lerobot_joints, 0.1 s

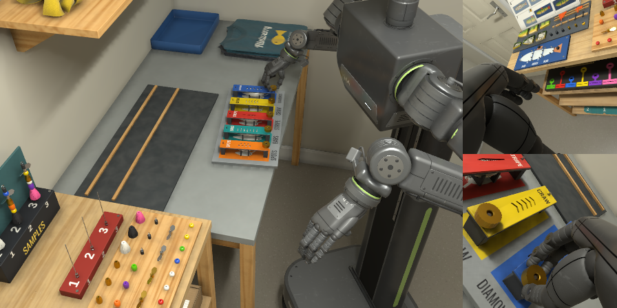R joints -52 18 54 102 77 -53 -50, 143 -537 884, 0 0 -100, 99 -10 0, 16, tips 12 25 104, 21 52 105, 4 55 104, -8 36 47, -18 35 43. L joints 116 104 -101 136 -109 77 -137, 379 390 1194, 0 0 -100, -99 -17 0, 81, tips 13 10 103, 18 -89 104, 3 -90 105, -11 -90 102, -24 -88 86. Torso joints 861. Base. Camera 698 927 1963, -19 -72 -67, -96 27 -2
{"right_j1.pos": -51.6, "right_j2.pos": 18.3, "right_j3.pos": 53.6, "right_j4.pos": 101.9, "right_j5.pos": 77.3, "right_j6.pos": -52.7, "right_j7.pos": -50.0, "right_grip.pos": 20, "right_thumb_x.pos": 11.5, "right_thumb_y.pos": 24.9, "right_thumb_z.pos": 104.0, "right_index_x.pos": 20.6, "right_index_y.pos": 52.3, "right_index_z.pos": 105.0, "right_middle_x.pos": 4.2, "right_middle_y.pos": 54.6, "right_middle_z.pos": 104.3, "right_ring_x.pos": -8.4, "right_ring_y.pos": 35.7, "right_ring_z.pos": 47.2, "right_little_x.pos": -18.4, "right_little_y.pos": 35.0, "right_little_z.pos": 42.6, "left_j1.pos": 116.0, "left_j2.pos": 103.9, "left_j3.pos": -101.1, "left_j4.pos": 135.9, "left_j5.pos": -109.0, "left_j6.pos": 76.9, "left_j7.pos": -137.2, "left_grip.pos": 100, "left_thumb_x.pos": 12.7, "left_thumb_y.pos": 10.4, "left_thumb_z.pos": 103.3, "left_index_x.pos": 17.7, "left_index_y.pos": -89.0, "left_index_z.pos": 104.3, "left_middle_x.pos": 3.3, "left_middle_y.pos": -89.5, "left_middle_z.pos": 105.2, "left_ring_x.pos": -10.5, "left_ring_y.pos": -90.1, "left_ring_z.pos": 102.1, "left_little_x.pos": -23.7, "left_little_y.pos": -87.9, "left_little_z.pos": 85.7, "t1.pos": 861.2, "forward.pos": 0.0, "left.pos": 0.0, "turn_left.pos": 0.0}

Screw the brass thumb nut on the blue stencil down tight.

{"right_j1.pos": -51.5, "right_j2.pos": 17.9, "right_j3.pos": 53.7, "right_j4.pos": 102.2, "right_j5.pos": 76.2, "right_j6.pos": -52.1, "right_j7.pos": -48.1, "right_grip.pos": 1, "right_thumb_x.pos": 20.6, "right_thumb_y.pos": 50.3, "right_thumb_z.pos": 93.8, "right_index_x.pos": 17.5, "right_index_y.pos": 39.9, "right_index_z.pos": 100.6, "right_middle_x.pos": 4.3, "right_middle_y.pos": 42.4, "right_middle_z.pos": 98.9, "right_ring_x.pos": -8.5, "right_ring_y.pos": 35.3, "right_ring_z.pos": 47.6, "right_little_x.pos": -18.2, "right_little_y.pos": 35.0, "right_little_z.pos": 42.6, "left_j1.pos": 116.0, "left_j2.pos": 103.9, "left_j3.pos": -101.1, "left_j4.pos": 135.9, "left_j5.pos": -109.1, "left_j6.pos": 76.9, "left_j7.pos": -137.1, "left_grip.pos": 100, "left_thumb_x.pos": 12.7, "left_thumb_y.pos": 10.4, "left_thumb_z.pos": 103.3, "left_index_x.pos": 17.7, "left_index_y.pos": -89.0, "left_index_z.pos": 104.3, "left_middle_x.pos": 3.3, "left_middle_y.pos": -89.5, "left_middle_z.pos": 105.2, "left_ring_x.pos": -10.5, "left_ring_y.pos": -90.1, "left_ring_z.pos": 102.1, "left_little_x.pos": -23.7, "left_little_y.pos": -87.9, "left_little_z.pos": 85.7, "t1.pos": 861.3, "forward.pos": 0.0, "left.pos": 0.0, "turn_left.pos": 0.0}
